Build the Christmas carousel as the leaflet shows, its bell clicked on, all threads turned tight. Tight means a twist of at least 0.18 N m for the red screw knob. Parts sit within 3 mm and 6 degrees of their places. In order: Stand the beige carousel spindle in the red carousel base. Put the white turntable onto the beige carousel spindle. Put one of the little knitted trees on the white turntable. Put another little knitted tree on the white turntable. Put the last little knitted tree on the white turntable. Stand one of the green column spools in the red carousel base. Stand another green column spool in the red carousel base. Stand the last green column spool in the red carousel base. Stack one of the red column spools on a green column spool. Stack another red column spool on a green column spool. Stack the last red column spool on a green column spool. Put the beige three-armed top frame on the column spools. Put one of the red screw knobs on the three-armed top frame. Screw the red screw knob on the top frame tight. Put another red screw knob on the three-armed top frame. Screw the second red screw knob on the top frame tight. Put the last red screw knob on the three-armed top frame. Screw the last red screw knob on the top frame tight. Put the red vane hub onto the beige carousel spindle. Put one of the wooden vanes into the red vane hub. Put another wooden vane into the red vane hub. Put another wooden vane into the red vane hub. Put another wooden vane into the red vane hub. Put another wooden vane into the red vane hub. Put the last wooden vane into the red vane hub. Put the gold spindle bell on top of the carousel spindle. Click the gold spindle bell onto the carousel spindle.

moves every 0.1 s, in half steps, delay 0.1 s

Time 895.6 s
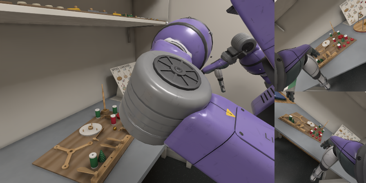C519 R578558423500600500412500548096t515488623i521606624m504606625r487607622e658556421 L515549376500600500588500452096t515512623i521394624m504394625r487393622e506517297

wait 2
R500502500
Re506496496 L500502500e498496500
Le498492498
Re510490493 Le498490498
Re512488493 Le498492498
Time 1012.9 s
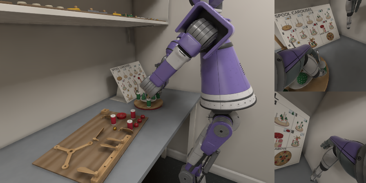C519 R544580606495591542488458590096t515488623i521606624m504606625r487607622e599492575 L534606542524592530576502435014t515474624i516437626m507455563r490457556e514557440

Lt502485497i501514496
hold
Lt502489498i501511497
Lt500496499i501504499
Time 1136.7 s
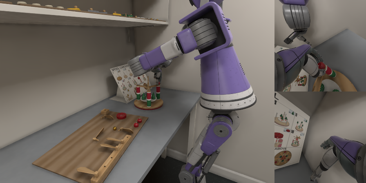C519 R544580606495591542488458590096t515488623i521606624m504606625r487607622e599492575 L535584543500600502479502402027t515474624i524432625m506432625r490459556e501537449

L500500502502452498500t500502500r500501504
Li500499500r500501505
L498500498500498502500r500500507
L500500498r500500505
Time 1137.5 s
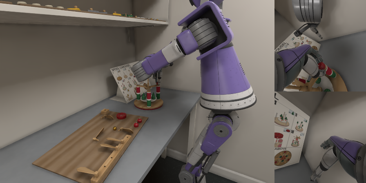C519 R544580606495591542488458590096t515488623i521606624m504606625r487607622e599492575 L535584543500600504509504400026t515474624i524432625m506433625r490460566e503540449

L498500500498514500500t501493498m500503498
L500500500498526500500t502481494i499507498m499508496r500500497
L500502498498556502500t502474490i498511496m499512494
L500500500500578502500t501477492i498510497m500511496r500500497
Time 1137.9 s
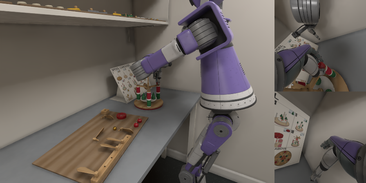C519 R544580606495591542488458590096t515488623i521606624m504606625r487607622e599492575 L535584543500600502491502400021t516470624i524435625m506435624r490460565e501536449

L498500500500586502500i498511497m500512496r500500497
L498500502500586502500t500478492r500500497
L500500502500586502500t499479493i499510497r500500497
L500500502500590502500t499480493i499509497m500510496r500500497
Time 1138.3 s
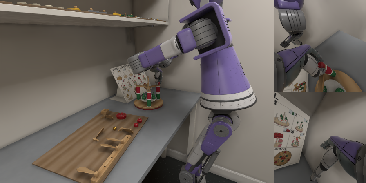C519 R544580606495591542488458590096t515488623i521606624m504606625r487607622e599492575 L535584543499600503433501425020t517470624i523436625m506435625r490459561e501530455

L500500502500592502500t498482495i499508498m500509497
L502500502500584502500t498484495i499506498m500508497r500499497e543472571
L502498500500548502500t497486496m500507498
L502498500498516500500t497486496i499505499m500506498
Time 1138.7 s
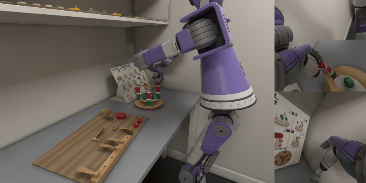C519 R544580606495591542488458590096t515488623i521606624m504606625r487607622e599492575 L535584543500600504403501478021t517471624i524436625m506435625r490459557e508526467

L502500500498504500500t497487496r500499499
Lt498488496i499504499
Lt498488497m501506498r499498499
L502500500500498500500t498492498i500503499m500504499r500499500
